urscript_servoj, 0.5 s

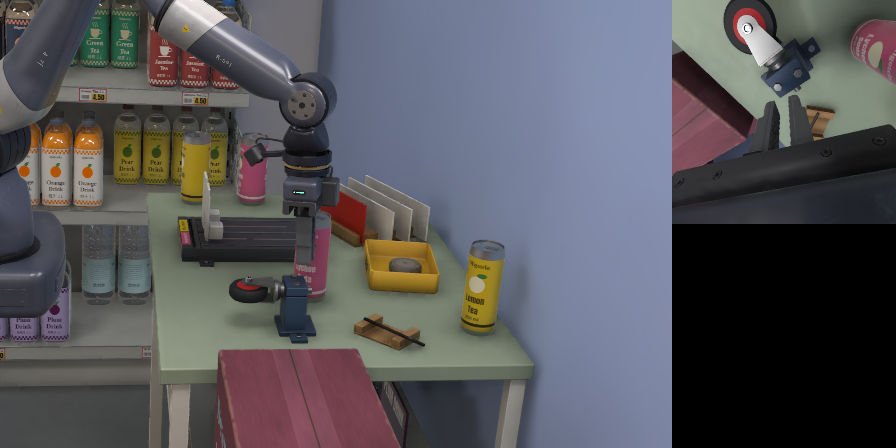R joints 23 39 77 -2 60 -2, 527 -206 123, 5 -6 -100, 33 94 -4, 13. Torso joints 515. Base. Camera 264 -1683 712, 19 92 -34, 98 -17 8
servoj([0.4006, 0.6837, 1.3424, -0.0423, 1.0501, -0.0413])
rq_move(224)
set_torso([0.515])
set_base([0.000, 0.000, 0.0000])

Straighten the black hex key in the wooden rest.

servoj([0.3746, 0.7743, 1.2064, -0.0616, 1.0769, -0.6832])
set_base([0.000, 0.000, -0.0002])
